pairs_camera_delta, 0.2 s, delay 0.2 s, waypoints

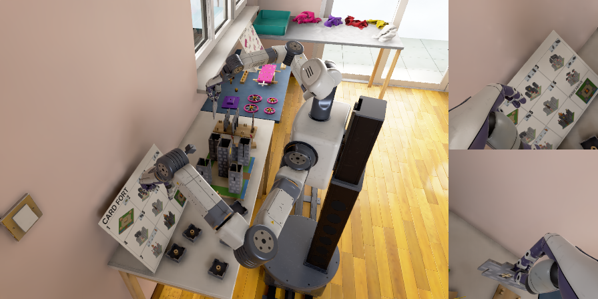R -53 -262 1514, 1 75 66, -96 -17 21, 0, tips 14 37 125, 24 50 126, 6 54 125, -10 43 56, -22 41 51. L -220 142 1010, 2 76 65, 83 35 -43, 74, tips 15 -3 124, 24 -91 126, 7 -91 125, -10 -40 66, -21 -39 59. Base. Camera 1060, -2 -76 -65

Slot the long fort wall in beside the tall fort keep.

R: position x=-10 y=+61 z=-87 rotation rx=-0.8 ry=+0.3 rz=-0.6 thumb thumb_x=+4 thumb_y=+12 thumb_z=-4 index index_x=-1 index_y=-1 index_z=-1 middle middle_x=+0 middle_y=-4 middle_z=-2 ring ring_x=+0 ring_y=+0 ring_z=+0 little little_x=+0 little_y=+0 little_z=+0 | L: position x=+0 y=-1 z=+0 rotation rx=-0.1 ry=-0.5 rz=-0.5 grip=-1 thumb thumb_x=+0 thumb_y=+0 thumb_z=+0 index index_x=+0 index_y=+0 index_z=+0 middle middle_x=+0 middle_y=+0 middle_z=+0 ring ring_x=+0 ring_y=+0 ring_z=-1 little little_x=+0 little_y=+0 little_z=+0 | base forward=+0 left=+0 turn_left=+0.0
